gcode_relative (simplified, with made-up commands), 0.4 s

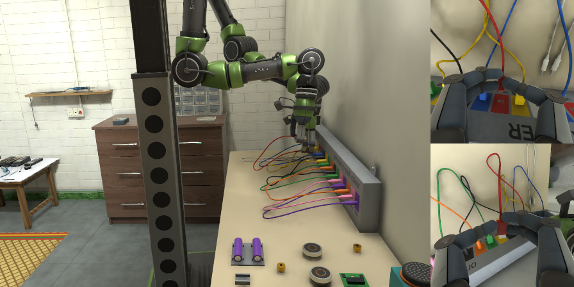R 335 -228 946, -4 47 -88, 19 87 46, 9, tips 0 -16 127, 12 7 130, -12 13 130. L 400 -117 859, -7 -7 -100, 14 99 -8, 2, tips 0 9 125, 12 -8 130, -12 -12 131. Base. Camera 52 -1228 1225, 3 96 -27, 100 -4 -5

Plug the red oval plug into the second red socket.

T1 G91 G1 X0.0 Y0.0 Z0.0 A0.0 B0.0 C0.0 S0.0
T2 G91 G1 X15.2 Y0.4 Z0.4 A0.0 B0.0 C0.0 S0.0
